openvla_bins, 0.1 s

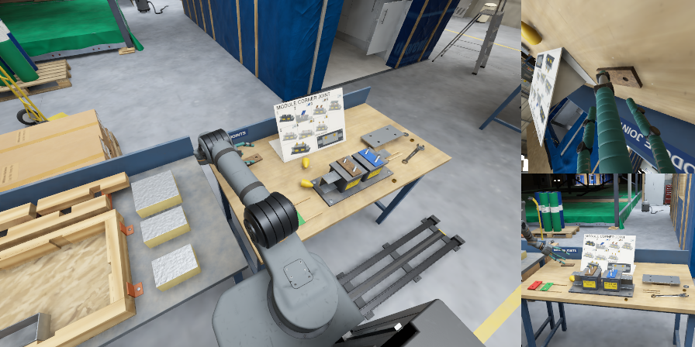R -64 -103 1118, 55 -9 83, -40 84 35, 81. Base. Camera 1637, 0 -66 -76

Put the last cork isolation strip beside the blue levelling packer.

128 129 129 128 127 126 161 128 128 128
